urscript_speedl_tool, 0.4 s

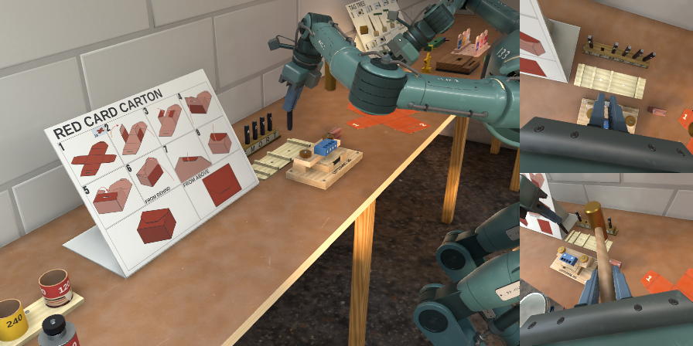R 287 413 1327, -74 67 3, 3 -1 100, 23. L 56 442 1197, -29 93 22, 58 -1 81, 8. Base. Camera 613, -2 47 88, 100 4 0

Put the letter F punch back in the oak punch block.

speedl(in_tool([0.000, 0.000, 0.000, 0.00, 0.00, 0.00]), a=5) # right
rq_move(255) # right
speedl(in_tool([0.195, -0.045, 0.077, 0.00, 0.00, 0.00]), a=5) # left
rq_move(242) # left
set_base([0.000, 0.000, 0.000])
